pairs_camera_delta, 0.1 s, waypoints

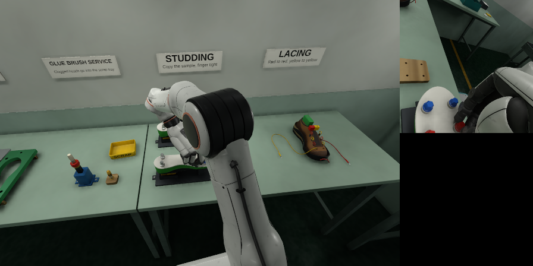R -28 117 799, 1 75 67, 80 39 -45, 0, tips 12 58 174, 34 77 178, 9 75 177, -14 61 80, -31 59 72. Base. Camera 761, 0 -75 -67

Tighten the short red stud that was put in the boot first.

position x=+2 y=-3 z=+2 rotation rx=+0.1 ry=+0.0 rz=+0.2 thumb thumb_x=+0 thumb_y=-1 thumb_z=+0 index index_x=-1 index_y=+2 index_z=+0 middle middle_x=+0 middle_y=+1 middle_z=+0 ring ring_x=+0 ring_y=+0 ring_z=+0 little little_x=+1 little_y=+0 little_z=+0 | base forward=+0 left=+0 turn_left=+0.0
